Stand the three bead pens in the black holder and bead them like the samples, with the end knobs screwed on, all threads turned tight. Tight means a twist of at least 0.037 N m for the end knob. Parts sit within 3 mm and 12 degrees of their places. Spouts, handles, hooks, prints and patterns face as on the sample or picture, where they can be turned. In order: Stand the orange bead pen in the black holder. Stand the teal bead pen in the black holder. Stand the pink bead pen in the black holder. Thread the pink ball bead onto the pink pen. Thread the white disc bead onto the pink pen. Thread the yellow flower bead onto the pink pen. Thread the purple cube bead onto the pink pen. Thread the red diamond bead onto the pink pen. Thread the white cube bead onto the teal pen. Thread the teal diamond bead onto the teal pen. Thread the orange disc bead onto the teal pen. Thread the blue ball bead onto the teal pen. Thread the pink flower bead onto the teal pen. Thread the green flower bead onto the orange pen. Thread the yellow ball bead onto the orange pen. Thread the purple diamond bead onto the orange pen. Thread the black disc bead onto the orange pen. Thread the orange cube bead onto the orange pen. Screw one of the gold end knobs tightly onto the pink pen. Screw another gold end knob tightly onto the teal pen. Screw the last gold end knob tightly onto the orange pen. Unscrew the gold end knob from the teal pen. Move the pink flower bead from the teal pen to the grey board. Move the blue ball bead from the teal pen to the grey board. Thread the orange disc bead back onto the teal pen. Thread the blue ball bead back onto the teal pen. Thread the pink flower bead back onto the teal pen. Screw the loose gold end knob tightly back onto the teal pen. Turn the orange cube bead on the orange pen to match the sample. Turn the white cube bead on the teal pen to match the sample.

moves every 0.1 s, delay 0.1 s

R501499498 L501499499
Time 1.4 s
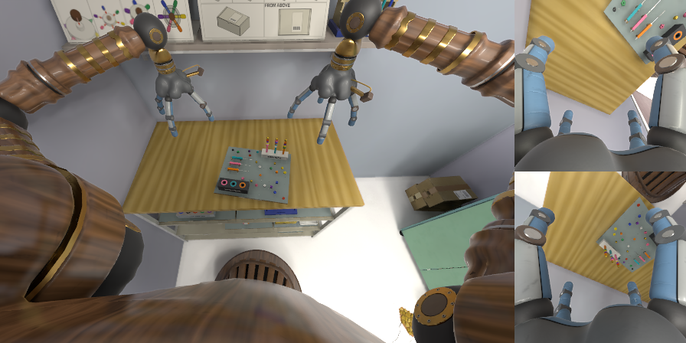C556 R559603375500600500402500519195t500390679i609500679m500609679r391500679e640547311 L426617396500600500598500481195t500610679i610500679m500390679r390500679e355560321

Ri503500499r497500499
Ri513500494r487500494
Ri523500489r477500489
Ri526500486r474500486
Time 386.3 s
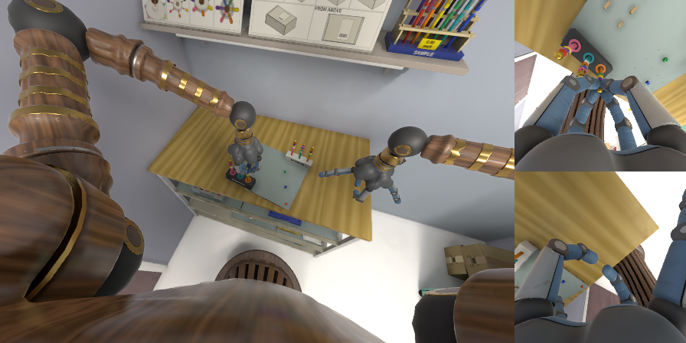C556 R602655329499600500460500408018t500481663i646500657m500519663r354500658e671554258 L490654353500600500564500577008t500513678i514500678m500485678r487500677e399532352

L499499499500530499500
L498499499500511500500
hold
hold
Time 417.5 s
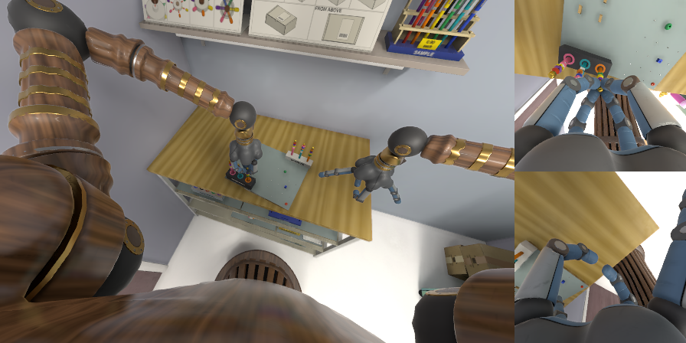C556 R602655329499600500461500408018t500481663i646500657m500519663r354500658e671554258 L490654353500600500582500557008t500514678i514500679m500486679r485500678e399532352

hold
Lt500502500i502500500m500498500r498500500
Lt500502500i502500500m500498500r498500500
Lt500502500i502500500r498500500
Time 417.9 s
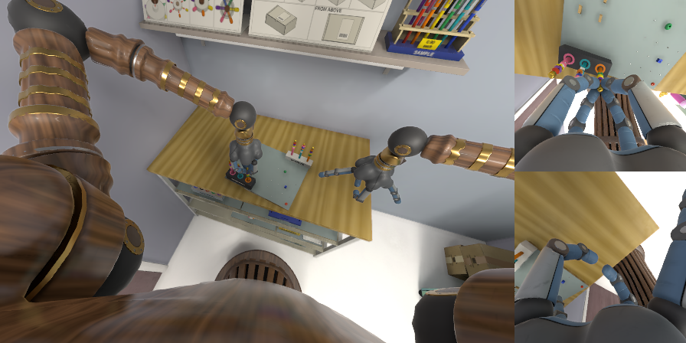C556 R602655329499600500461500408018t500481663i646500657m500519663r354500658e671554258 L490654353500600500582500557012t500516679i516500679m500484679r484500679e399532352

Li502500500m500498500
Lt500501500i502500500
L499499499500486500500t500501500e500498500
L499499499500467500500m500499500r499500500
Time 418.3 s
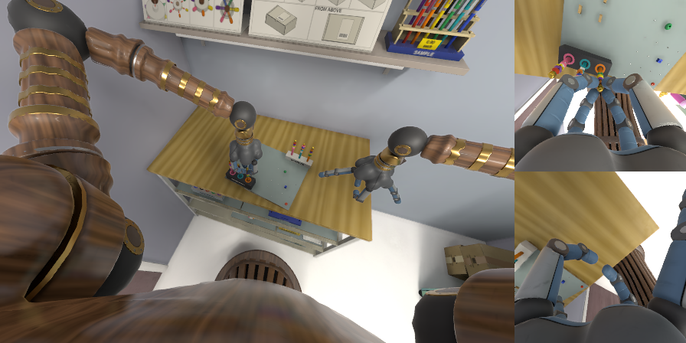C556 R602655329500600500460500408018t500481663i646500657m500519663r354500658e671554258 L490654353500600500576500565016t500518679i518500679m500482679r482500679e399531352

L499500499500457500500e500502501
L499500500500454500500
L499499500500454500500e501502501
L499499499500455500500
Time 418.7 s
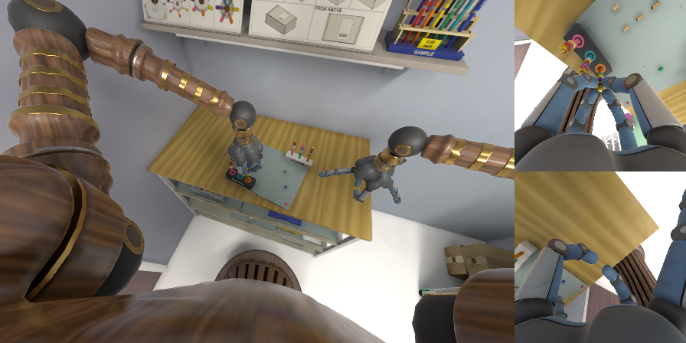C556 R602655329499600500461500408018t500481663i646500657m500519663r354500658e671554258 L490654353500600499518501598017t500518679i518500679m500482679r482500679e399532352

L499500499500455500500e498501500
L499500499500455500500
L499499499500455500500e500502501
L499499499500454500500
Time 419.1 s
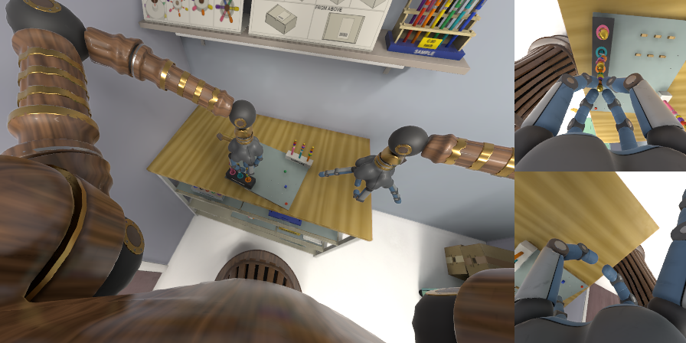C556 R602655329500600500461500408018t500481663i646500657m500519663r354500658e671554258 L490653353500600499450501587017t500518679i518500679m500482679r482500679e398532352

L498500499500454500500e501504501
L499500499500455500500
L499499499500455500500e500502500
L499499499500454500500
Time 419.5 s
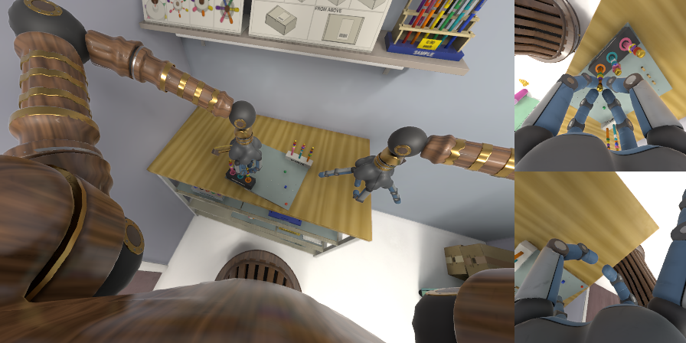C556 R602655329499600500460500408018t500481663i646500657m500519663r354500658e671554258 L490653353500600499406500533017t500518679i518500679m500482679r482500679e398533352

L499499499500455500500e501503501
L499500499500455500500
L499500499500454500500e500502501
L499500499500454500500
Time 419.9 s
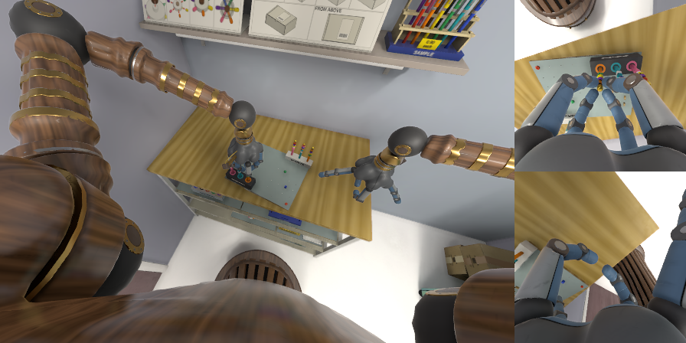C556 R602655329499600500460500408018t500481663i646500657m500519663r354500658e671554258 L490654353500600500407500463017t500518679i518500679m500482679r482500679e398534352

L499499499500455500500e499501500
L499499499500455500500
L499499499500455500500e499503501
L499499499500455500500
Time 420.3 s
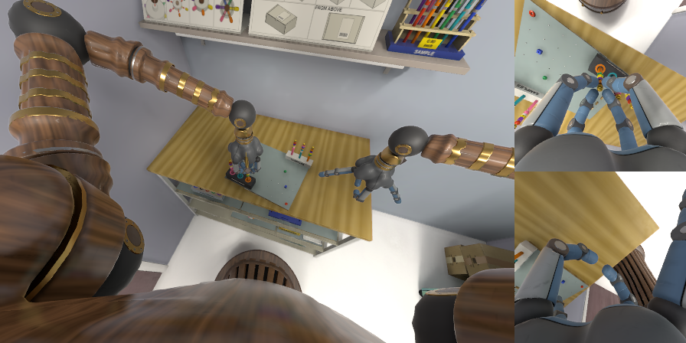C556 R602655329500600500461500408018t500481663i646500657m500519663r354500658e671554258 L490653353500600500453500412017t500518679i518500679m500482679r482500679e397534352

L499500499500455500500e500503501
L499500499500454499500
L499499499500454499500e498502499
L499499499500455500500
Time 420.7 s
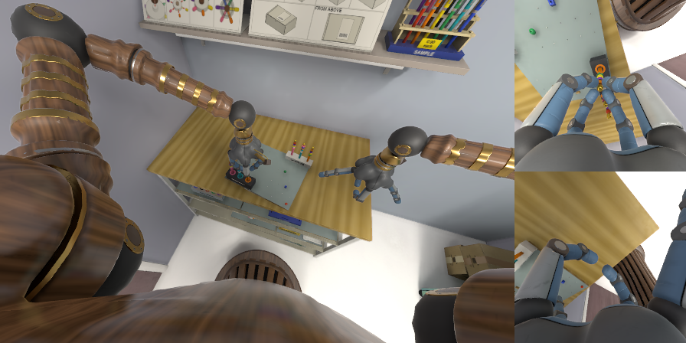C556 R602655329499600500461500408018t500481663i646500657m500519663r354500658e671554258 L490653353501600500522499402017t500518679i518500679m500482679r482500679e396535352

L499499499500455500500e501503501
L499499499500455500500
L499500499500456500500e500504501
L499500499500464500500
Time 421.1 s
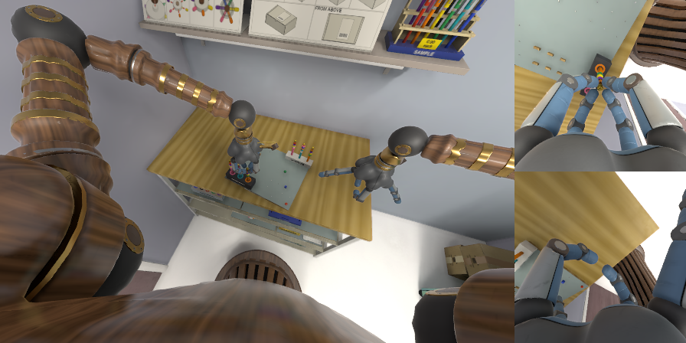C556 R602655329499600500460500408018t500481663i646500657m500519663r354500658e671554258 L490653353500600500579499439017t500518679i518500679m500482679r482500679e396536352

L499499499500474500500t500498500i498500500m500502500r502500500
L499499499500484500500t500495500i495500500m500505500r504500500
L499500499
L499500499501514500500t500495500i495500500m500505500r505500500e503498501
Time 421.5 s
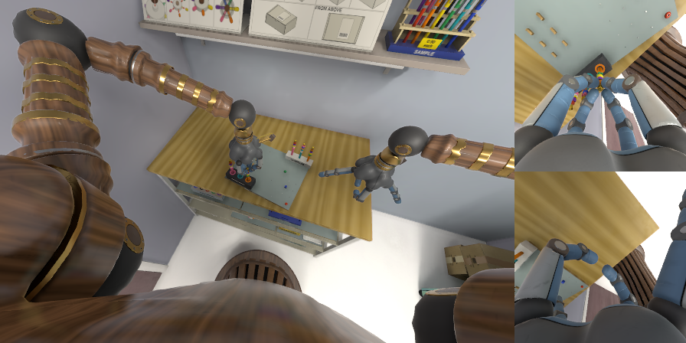C556 R602655329500600500461500408018t500481663i646500657m500519663r354500658e671554258 L490653353500600500593499462010t500514679i515500679m500485679r484500679e396537352

L499500499501535500500t500499499i498500498m500502498r502500499
L499500499500544500500t500497497i494500496m500507495r506500496e502498501
L499500499500546500500t500494496i490500494m500511493r510500494
L499500499500546500500t500493496i489500494m500512494r510499494e503498501
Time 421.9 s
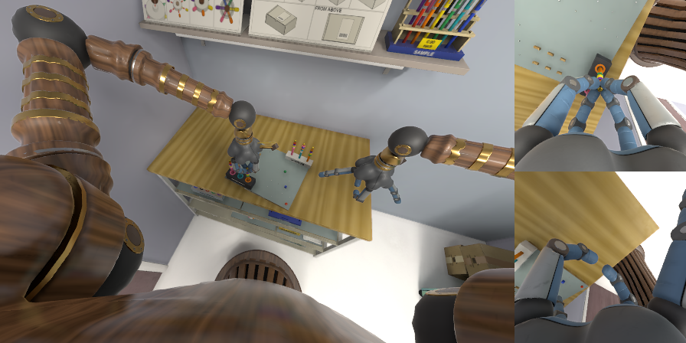C556 R602655329499600500460500408018t500481663i646500657m500519663r354500658e671554258 L490654353500600500554500416008t500514678i514500678m500486678r486501678e396536352

L499499499500545500500m501510495
L499499499500545500500e500498500
L499499499500546500500m501510494
L499499499500546500500r509500495e502499501
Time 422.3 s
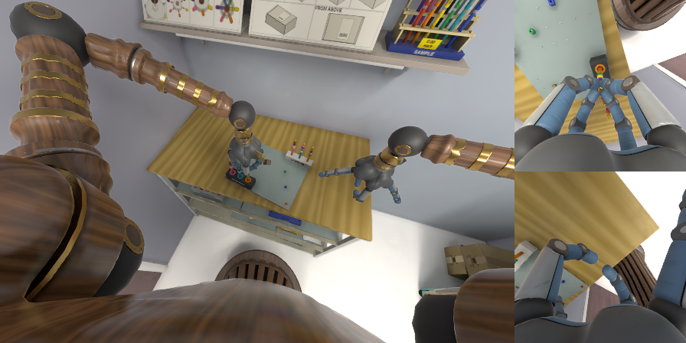C556 R602655329500600500461500408018t500481663i646500657m500519663r354500658e671554258 L490653353500600500486500401007t500513678i513500678m500486678r486500678e397535352

L499500499500545500500
L499500500500545500500e502499501
L499500500500545500500
L499499499500545500500e501498500
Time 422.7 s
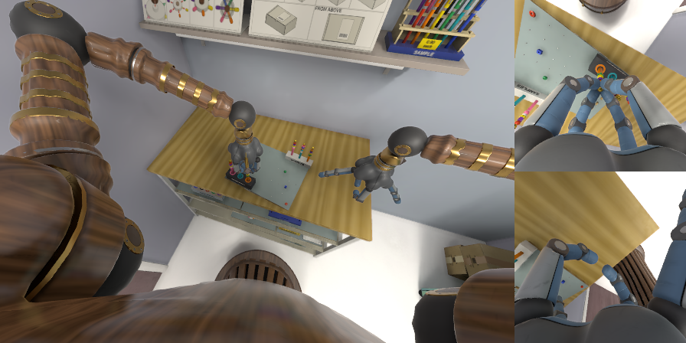C556 R602655329499600500460500408018t500481663i646500657m500519663r354500658e671554258 L490654353500600500425500434007t500513678i513500678m500487678r486500678e397534352

L499499499500546500500
L499499499500546500500e502499501
L499500499500545500500
L499500499500545500500e502499501
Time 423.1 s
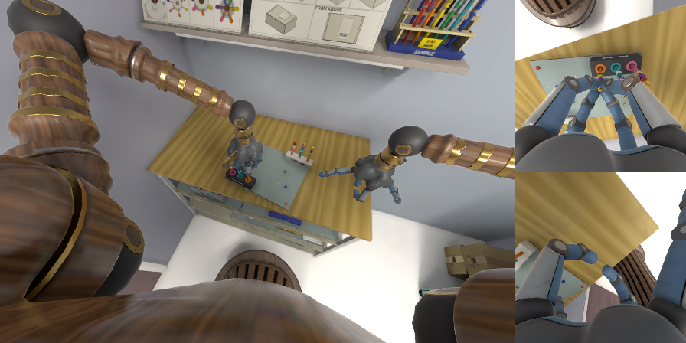C556 R602655329500600500461500408018t500481663i646500657m500519663r354500658e671554258 L490653353500600499400500498007t500513678i513500678m500487678r486500678e398534352

L499500499500545500500
L499499499500545500500e502499501
L499499499500546499500
L499500499501546499500e500499500
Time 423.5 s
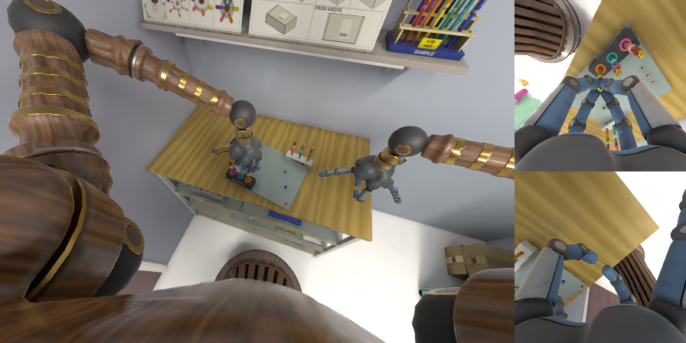C556 R602655329499600500461500408018t500481663i646500657m500519663r354500658e671554258 L490653353500600499423501564007t500513678i513500678m500487678r486500678e398533352

L499500499501545500500
L499499499500545500500e503499501
L499499499500545500500
L499499499500545500500e502500501
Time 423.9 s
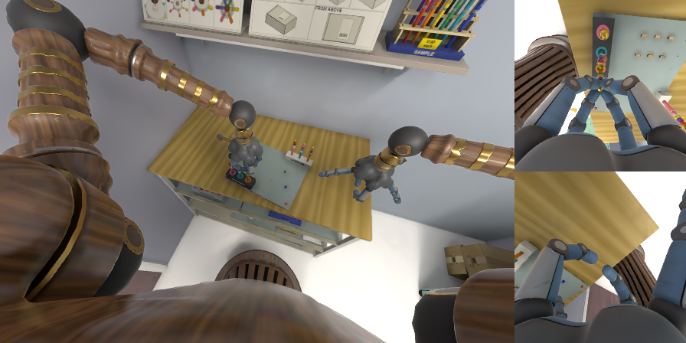C556 R602655329499600500460500408018t500481663i646500657m500519663r354500658e671554258 L490654353500600500482500598007t500513678i513500678m500487678r486500678e398532352

L499500499500546500500
L499500499501546500500e501500501
L499499499500545499500
L499499499500545500500e500498500
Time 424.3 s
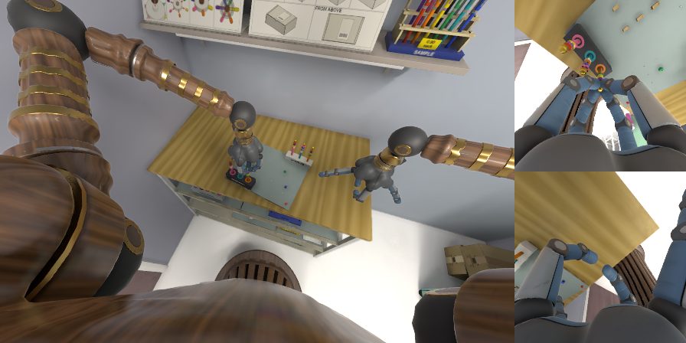C556 R602655329499600500461500408018t500481663i646500657m500519663r354500658e671554258 L490654353500600500551500586007t500513678i513500678m500487678r486501678e399532352

L499500499500543500500
L499499499500528500500t500493496i491502495
hold
Lt500494497i493504496m503508496r507497496
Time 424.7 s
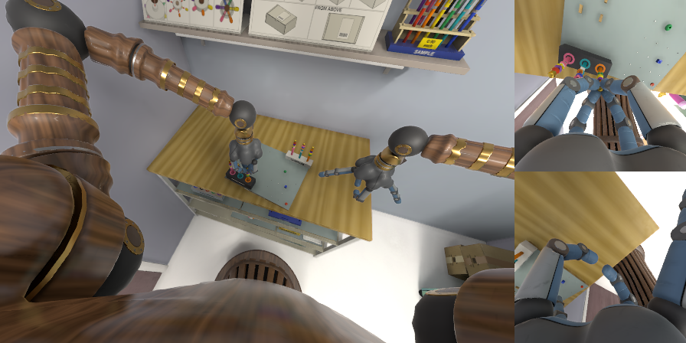C556 R602655329499600500461500408018t500481663i646500657m500519663r354500658e671554258 L490653353500600500582500558007t500513678i513499678m498487678r486502678e399532352

L499500499500500500500t500495498i494504497m504506497r506496497
Lt500494497i493504496m504508496r507496496
Lt500493496i491504495m504509495r509496495
Lm504510495
